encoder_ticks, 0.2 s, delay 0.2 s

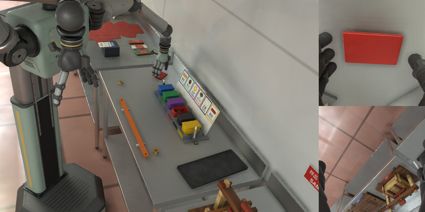R joints -15 147 35 101 -84 54 40, 456 -308 549, 0 0 -100, 0 100 0, 126, tips 0 -75 145, 23 74 147, 0 74 147, -23 74 147. L joints 76 94 -122 62 -48 20 -27, 212 781 44, 0 0 -100, 5 100 0, 102, tips 0 61 145, 23 -59 147, 0 -59 147, -23 -59 147. Torso joints 820. Base. Camera 1033 -917 1101, -35 74 -58, 86 49 11
1880,3717,2449,3197,1093,2667,2507,126,0,-75,145,23,74,147,0,74,147,-23,74,147,2918,3115,655,2758,1505,2275,1744,102,0,61,145,23,-59,147,0,-59,147,-23,-59,147,820,0,0,2048

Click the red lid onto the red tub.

1881,3716,2449,3198,1092,2666,2507,126,0,-75,145,23,74,147,0,74,147,-23,74,147,2877,3075,606,2738,1595,2311,1807,103,0,61,145,23,-59,146,0,-59,147,-23,-59,147,820,0,0,2048
